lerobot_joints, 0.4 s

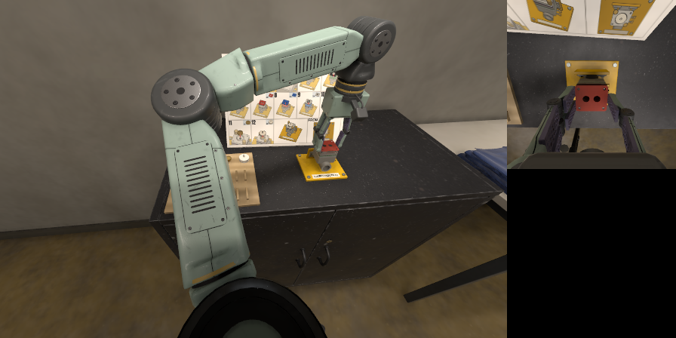R joints -24 116 78 93 64 100 102, 668 -225 101, 1 1 -100, 8 -100 -1, 54. Torso joints 591. Camera 237 -1 423, 71 -1 -71, -2 -100 0
{"j1.pos": -24.4, "j2.pos": 115.9, "j3.pos": 78.3, "j4.pos": 92.7, "j5.pos": 64.0, "j6.pos": 99.5, "j7.pos": 102.1, "grip.pos": 45, "t1.pos": 591.2}

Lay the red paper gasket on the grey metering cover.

{"j1.pos": -24.5, "j2.pos": 115.7, "j3.pos": 78.5, "j4.pos": 93.0, "j5.pos": 64.3, "j6.pos": 99.2, "j7.pos": 102.0, "grip.pos": 42, "t1.pos": 591.2}
